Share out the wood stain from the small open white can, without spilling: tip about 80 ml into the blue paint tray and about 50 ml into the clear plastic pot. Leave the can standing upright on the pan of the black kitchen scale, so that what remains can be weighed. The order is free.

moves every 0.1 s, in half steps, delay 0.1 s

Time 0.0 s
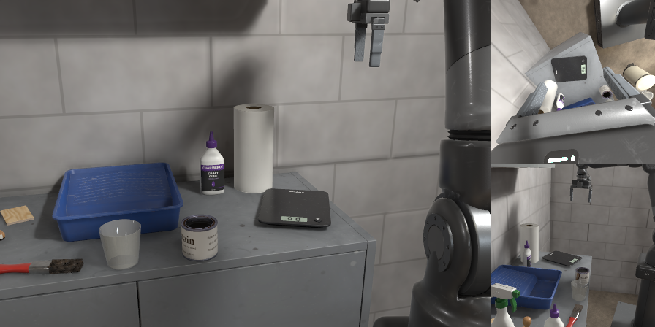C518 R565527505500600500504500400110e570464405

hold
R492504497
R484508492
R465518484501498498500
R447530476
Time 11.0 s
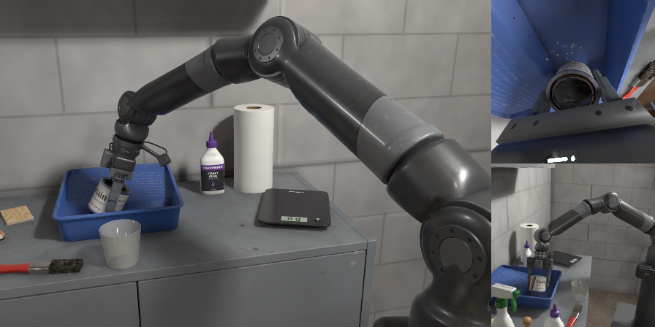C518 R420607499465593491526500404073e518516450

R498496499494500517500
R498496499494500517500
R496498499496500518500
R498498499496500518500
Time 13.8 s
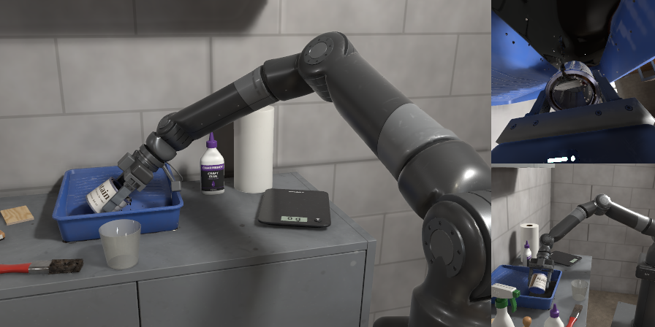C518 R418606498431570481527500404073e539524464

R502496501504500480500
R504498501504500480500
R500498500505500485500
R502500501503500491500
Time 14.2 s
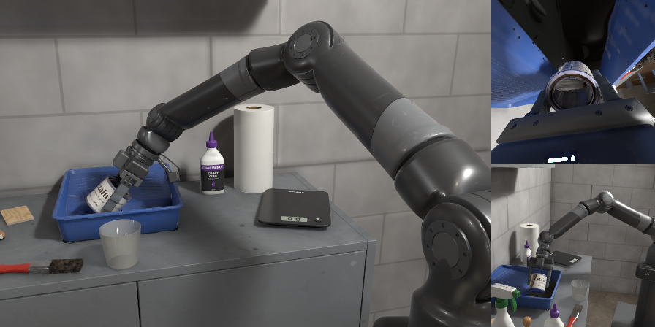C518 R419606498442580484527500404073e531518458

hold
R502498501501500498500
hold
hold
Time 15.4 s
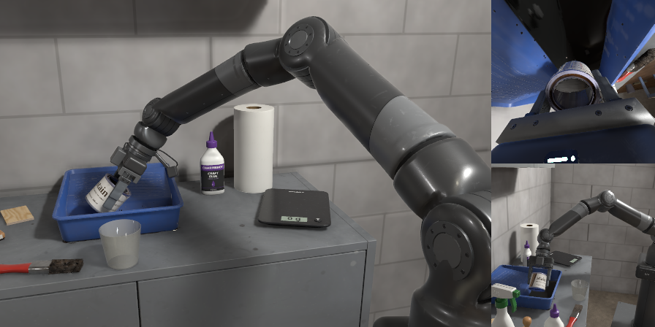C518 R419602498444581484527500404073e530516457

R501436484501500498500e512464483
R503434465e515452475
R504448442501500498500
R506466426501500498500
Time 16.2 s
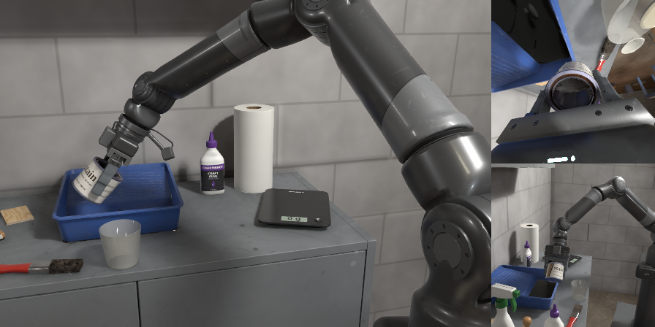C518 R421588476445582485527500404073e535498446

R506500411501500496500
R506498413
R506498426
R505498441
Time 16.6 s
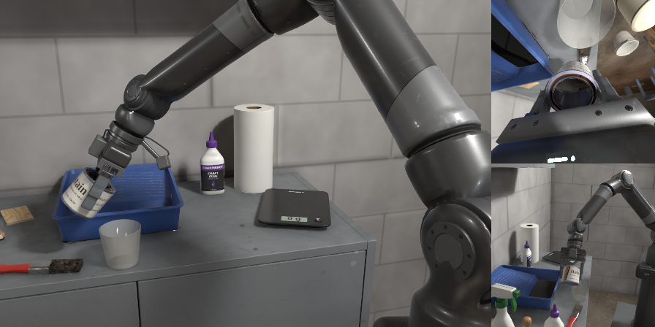C518 R422588458447584486526500404073e535489437

R501500458
R500500475
R501498490501500498500
hold
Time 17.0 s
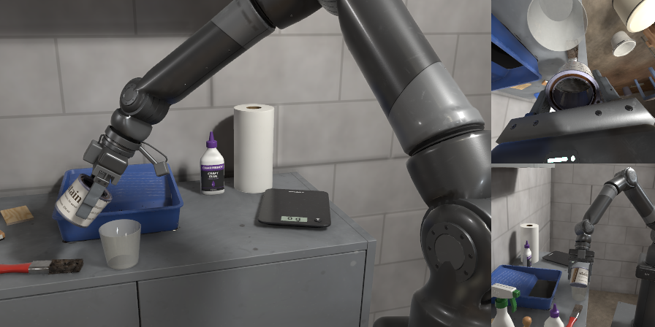C518 R423588450447584486527500404073e536486433

hold
hold
hold
hold
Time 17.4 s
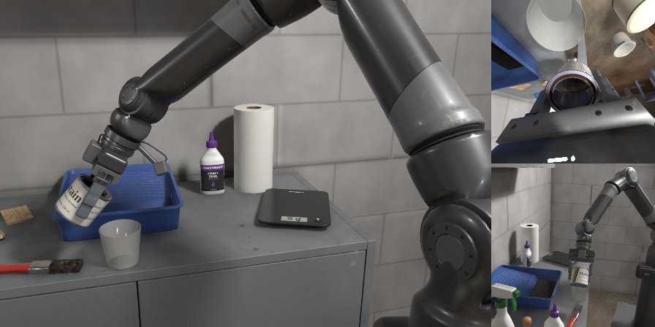C518 R423588450448584486526500404073e535486432

hold
hold
hold
hold
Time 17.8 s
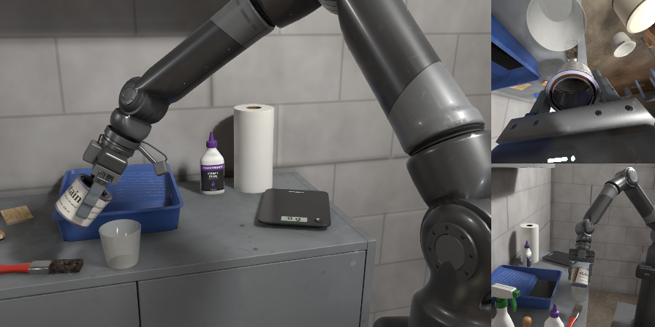C518 R423588450448584486526500404073e535486432

hold
hold
hold
R500500500499500502500
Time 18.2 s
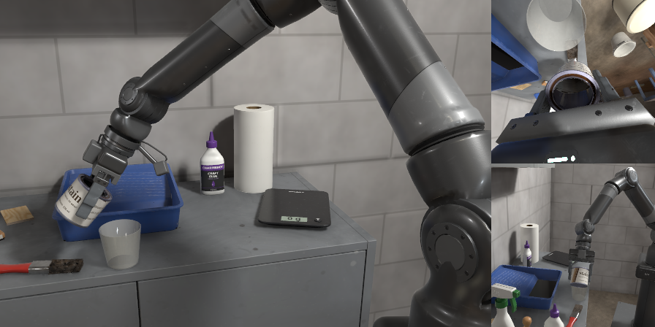C518 R423588450448584486526500404073e535486432

R498506499498500506500
R498514499497500509500
R498520499496500511500
R498522499496500511500
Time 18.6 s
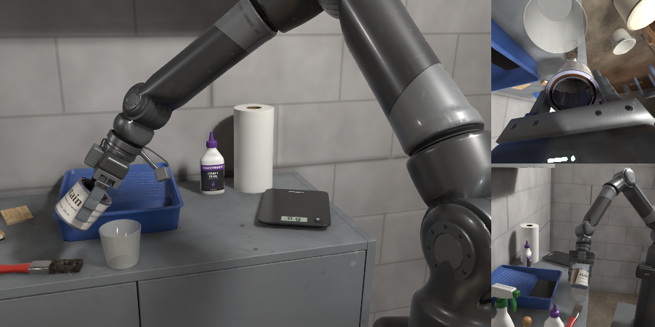C518 R423590450444581485526500404073e536487435

R498520499499500510500
R498516499499500508500
R498510499497500508500
R498506499497500509500
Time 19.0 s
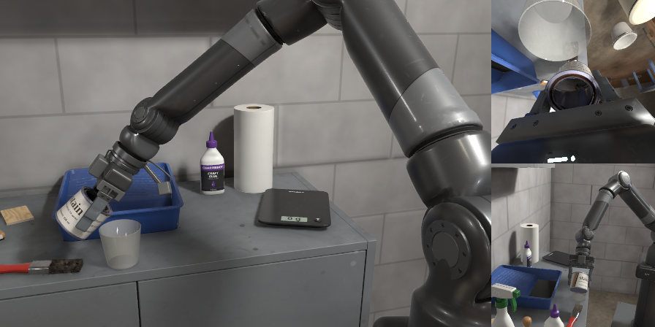C518 R422594450439577484526500404073e539491441

R499502497496500513500
R498498499497500516500
R500498500494498517500
R500498500494498517500
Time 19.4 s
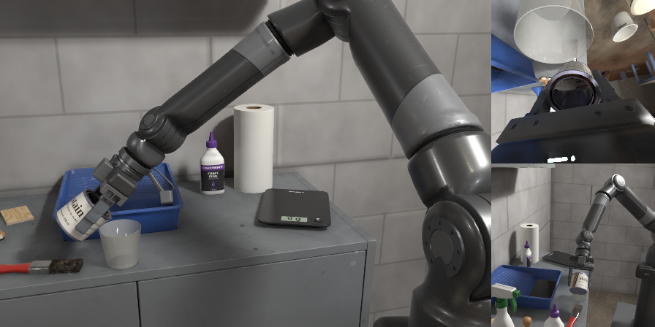C518 R421594449432571482526500404073e544496448

R500498500494500517500
R500496500496500518500
R500496500496500520500
R500496500496500520500
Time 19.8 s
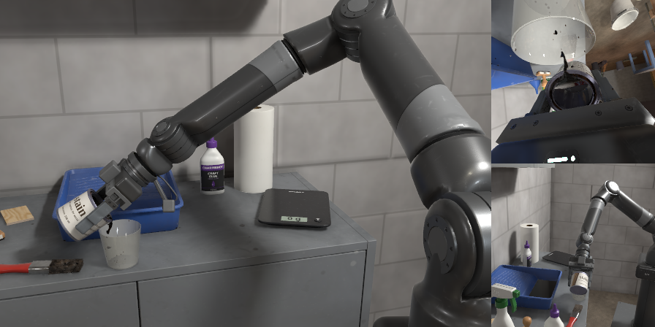C518 R422594450424561479527500404073e552505458

R500498500494500517500
R500496500494500517500
R501496498495500515500
R503496499496500513500
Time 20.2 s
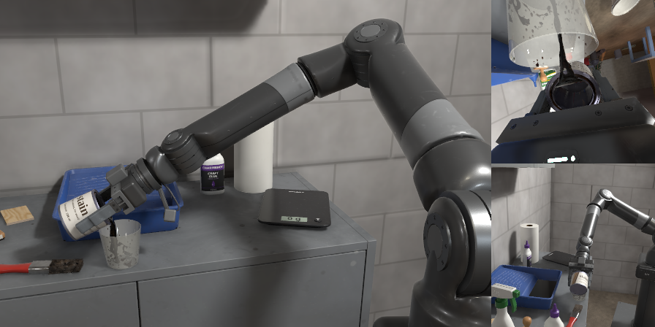C518 R421593450416550477527500404073e560518466

hold
R502498501498500506500
R500498500
hold
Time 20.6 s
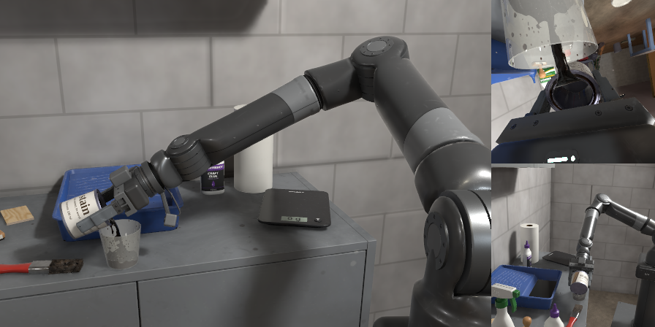C518 R422593450414545476527500404073e564525470

hold
hold
hold
hold
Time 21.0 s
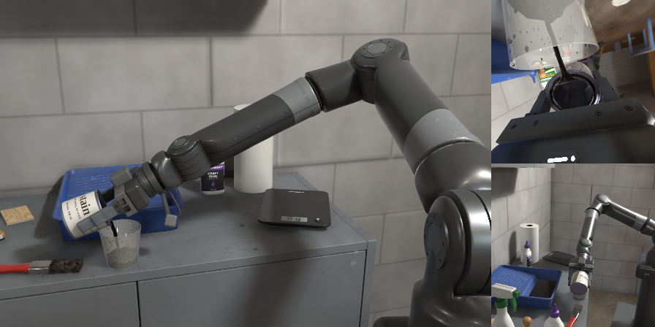C518 R422593450414545476527500404073e564526471

hold
hold
R500500500501500496500
R500500500503500492500
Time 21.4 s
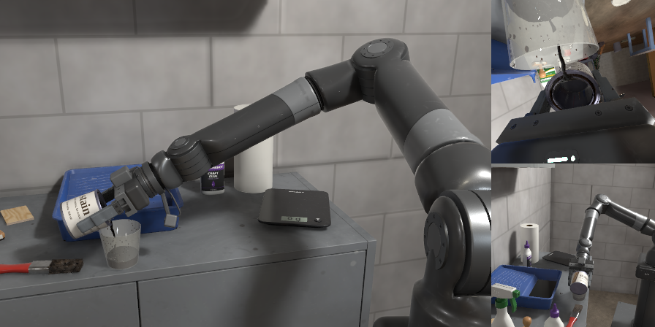C518 R422593450414545476527500404073e564526471

R498500499504500487500
R498502499506500481500
R498502499507500479500
R501502498504500480500
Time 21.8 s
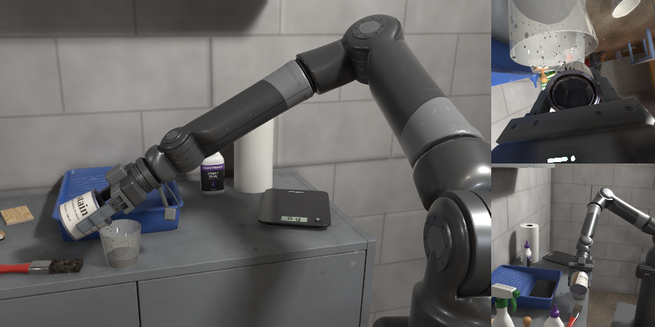C518 R421594450419554478527500404073e559516465

R500500500503500484500
R500500500504500489500
hold
hold
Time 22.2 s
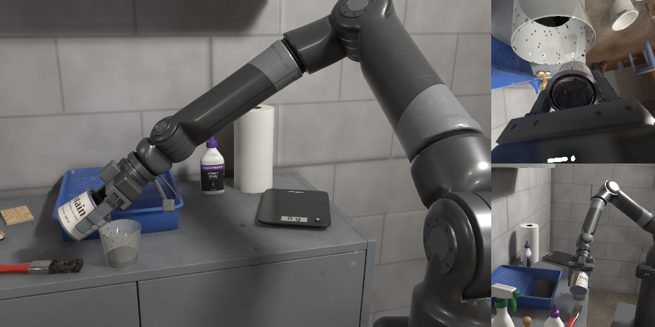C518 R421594449425563479527500404073e551505457

hold
R500498500
hold
hold
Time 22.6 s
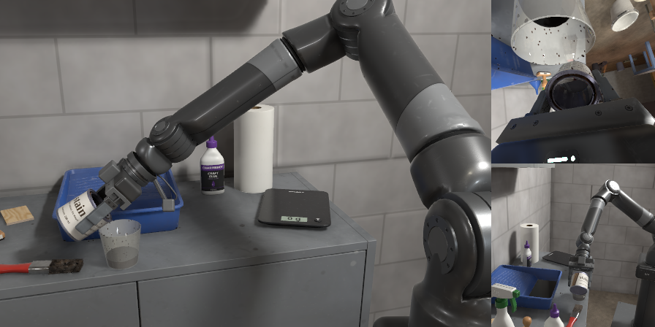C518 R421594449425563479527500404073e551504457

R500498500
R500490500
R502478501501500498500
R507462504502500494500
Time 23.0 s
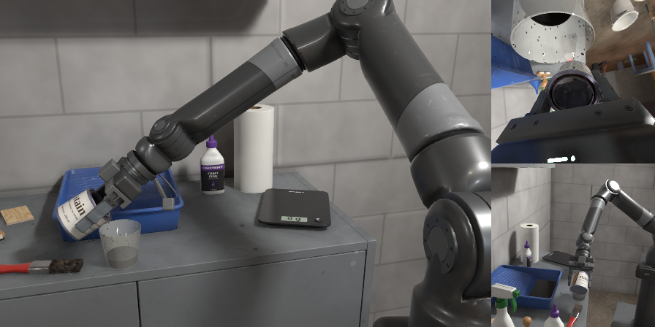C518 R422592450425563480527500404073e551502456

R516452509501500490500
R542456526503500484500
R568472544505500478500
R583488555506500477500
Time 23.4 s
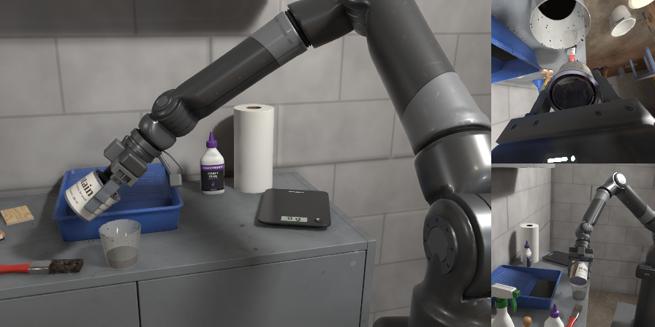C518 R428585453431570481527500404073e552494449

R588500559506502477500
R590504559506502477500
R591504557506500477500
R591504557506500477500
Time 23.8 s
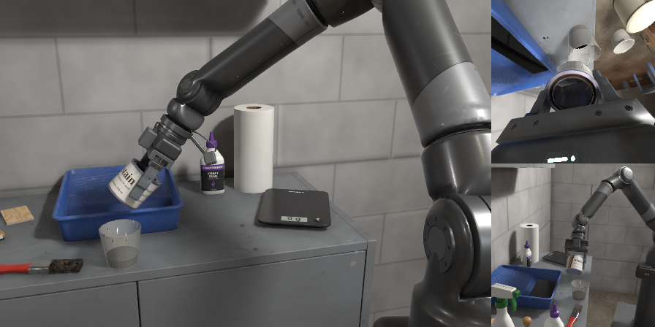C518 R446584465444581485526500403073e557485441

R591504557506500477500
R591504557506500477500
R590504559506500477500
R590502559506500477500
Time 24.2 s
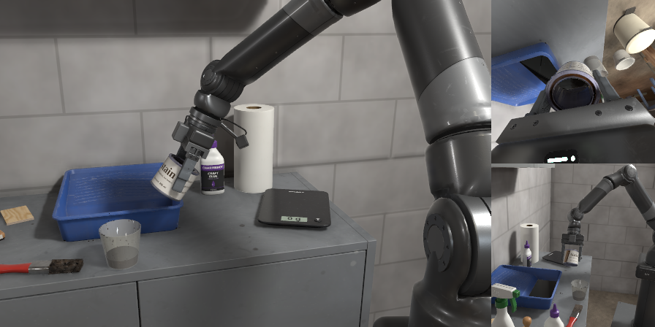C518 R464586478458590488526499403073e561481437

R591502557506502475500
R589502557506502475500
R589502557508500477500
R591504557506500477500
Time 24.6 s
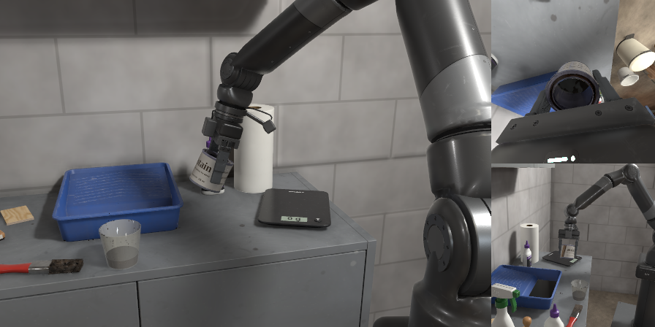C518 R485586491476597493525499403073e562479434

R591502557506500477500
R589500557506500477500
R589500557508502477500
R589502557508502477500
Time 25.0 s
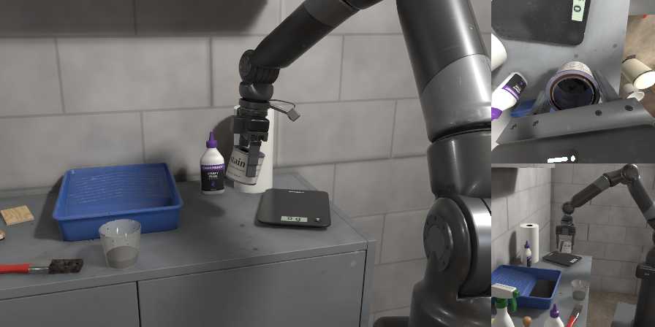C518 R504587504492600497525500403073e563480435

R589504557506500477500
R585506556505500478500
R581512554505500478500
R575522548506500481500
